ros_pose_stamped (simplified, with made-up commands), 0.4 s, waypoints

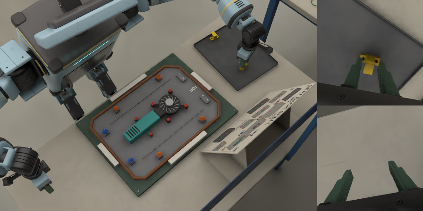R 392 -421 136, 0 0 -100, -100 2 0, 70. L 492 556 29, 0 0 -100, 20 -98 0, 30. Base. Camera 999 -371 1438, -38 31 -87, 67 74 -3
right_pose: {position: {x: 0.3922, y: -0.4215, z: 0.1364}, orientation: {x: -0.701, y: 0.713, z: -0.001, w: 0.002}}
right_gripper: {position: 0.0698}
left_pose: {position: {x: 0.4918, y: 0.5556, z: 0.0290}, orientation: {x: 0.995, y: 0.099, z: -0.001, w: 0.000}}
left_gripper: {position: 0.0305}
base: {forward: 0.0000, left: 0.0000, turn_left: 0.000}

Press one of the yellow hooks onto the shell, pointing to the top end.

right_pose: {position: {x: 0.3927, y: -0.4215, z: 0.1363}, orientation: {x: -0.700, y: 0.714, z: 0.001, w: 0.002}}
left_pose: {position: {x: 0.4923, y: 0.5555, z: 0.0147}, orientation: {x: 0.996, y: 0.095, z: 0.000, w: 0.000}}
left_gripper: {position: 0.0005}
base: {forward: 0.0001, left: -0.0003, turn_left: 0.000}
